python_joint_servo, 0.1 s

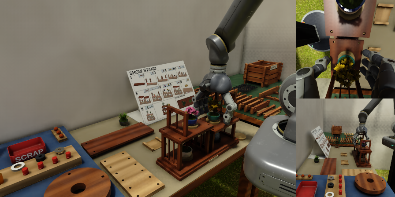R joints 31 5 4 139 -11 42 -24, 361 -151 153, 0 0 -100, 98 -22 0, 96, tips 0 -59 176, 30 58 178, 0 60 178, -30 58 179. Torso joints 714. Base. Camera 61 625 524, 60 -72 -35, -78 -63 -3
arm.servo_j([0.533, 0.084, 0.069, 2.422, -0.200, 0.740, -0.425])
arm.gripper.move(0.096)
arm.move_thumb(0.000, -0.059, 0.176)
arm.move_index(0.030, 0.058, 0.178)
arm.move_middle(0.000, 0.060, 0.178)
arm.move_ring(-0.030, 0.058, 0.179)
torso.move(0.714)
base.move(0.000, 0.000, 0.000)

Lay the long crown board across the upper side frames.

arm.gripper.move(0.121)
arm.move_thumb(0.000, -0.074, 0.176)
arm.move_index(0.030, 0.071, 0.178)
arm.move_middle(0.000, 0.072, 0.178)
arm.move_ring(-0.030, 0.071, 0.178)
